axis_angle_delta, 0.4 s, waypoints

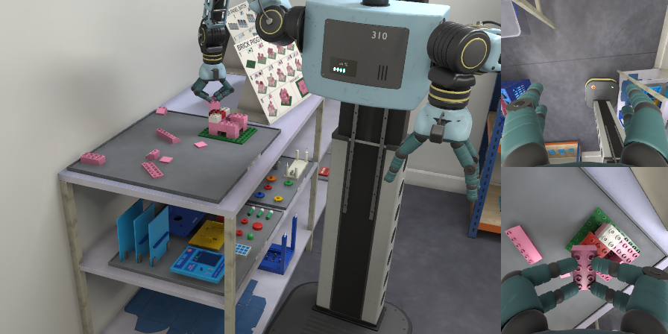R -88 -523 120, 0 -1 -100, -70 72 0, 14, tips 19 -15 108, 19 15 109, -19 15 109, -19 -15 108. L 505 236 310, 0 0 -100, 0 -100 0, 112, tips 19 66 131, 19 -66 131, -19 -66 131, -19 66 131. Base. Camera 1350 304 728, -80 -38 -45, -44 90 2

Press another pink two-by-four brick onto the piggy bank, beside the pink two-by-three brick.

right position: 0.2 5.3 -0.9; rotation: 0.01 0.00 1.00 42.7; gripper: 0.0; thumb: 0.0 0.7 -0.5; index: 0.0 -1.1 -0.8; middle: 0.0 -1.1 -0.8; ring: 0.0 1.2 -0.8
left position: 0.0 0.0 0.0; rotation: -0.18 -0.98 -0.05 0.1
base: 0.0 0.0 0.0
